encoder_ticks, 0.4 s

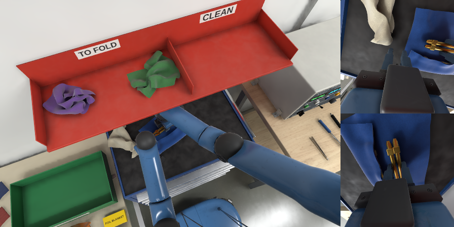R joints -26 51 29 0 -80 -80, 628 54 27, 0 0 -100, 96 27 0, 24. L joints -7 13 96 -5 -98 22, 549 180 47, 19 6 -98, 29 -96 0, 24. Torso joints 841. Base. Camera 238 157 991, 42 -14 -90, -37 -93 -2
1750,2625,2378,2048,1143,1140,24,1973,2191,3142,1993,934,2301,24,841,0,0,2048

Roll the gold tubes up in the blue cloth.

1745,2511,2627,2044,1038,1145,0,1973,2191,3143,1993,933,2301,24,841,0,0,2048
